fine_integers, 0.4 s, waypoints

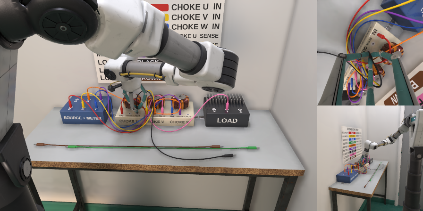R 550 -306 75, 34 -9 -94, 92 -20 35, 5, tips 0 -11 198, 7 5 199, -6 5 199. Base. Camera -383 -293 616, 86 -10 -50, -14 -99 -3
54979,-30588,7501,22110,17770,3011,544,0,-1073,19824,713,525,19863,-594,503,19870,0,0,0

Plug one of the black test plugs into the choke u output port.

55226,-30607,7561,22127,17793,3000,742,0,231,19351,-1136,-639,19020,1216,-697,19027,8,2,0
